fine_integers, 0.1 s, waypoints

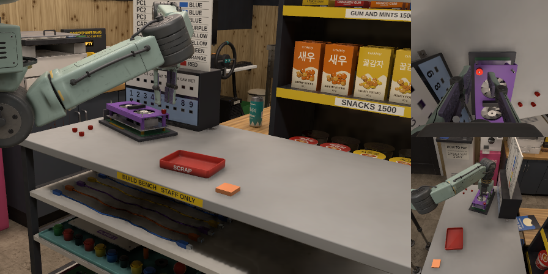R 761 146 119, 0 0 -100, -99 13 0, 31. Base. Camera -123 -876 400, 69 66 -29, 70 -72 4
76097,14607,11863,-20727,23542,29,3086,0,0,0

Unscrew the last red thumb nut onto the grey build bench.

76097,14607,10363,-18163,25570,15,3087,-52,-47,-1
